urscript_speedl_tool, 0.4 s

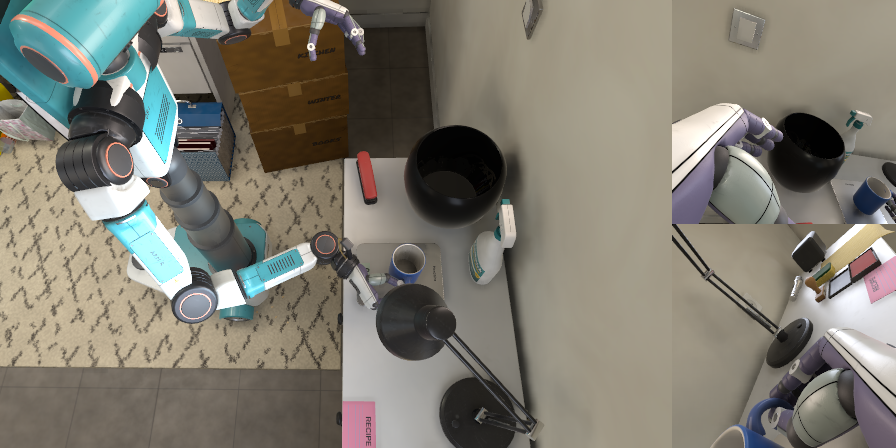R 113 1072 301, 99 14 0, -2 12 -99, 2, tips 12 38 121, 21 54 121, 4 56 123, -13 52 118, -28 56 107. L -34 808 795, 12 55 -83, -98 -4 -17, 93, tips 15 10 122, 21 -103 119, 4 -105 123, -13 -106 119, -28 -101 98. Camera 1168, -4 91 41, 100 5 0

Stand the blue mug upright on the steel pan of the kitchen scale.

speedl(in_tool([-0.032, 0.007, 0.007, 0.00, 0.00, 0.00]), a=5) # right
rq_move(255) # right
set_thumb([0.003, 0.000, 0.000]) # right
set_index([0.000, 0.000, 0.000]) # right
set_middle([0.000, -0.002, -0.002]) # right
set_ring([0.000, 0.000, 0.000]) # right
set_little([0.000, 0.000, 0.000]) # right
speedl(in_tool([0.000, 0.000, 0.000, 0.00, 0.00, 0.00]), a=5) # left
rq_move(0) # left
set_thumb([0.000, 0.000, 0.000]) # left
set_index([0.000, 0.000, 0.000]) # left
set_middle([0.000, 0.000, 0.000]) # left
set_ring([0.000, 0.000, 0.000]) # left
set_little([0.000, 0.000, 0.000]) # left
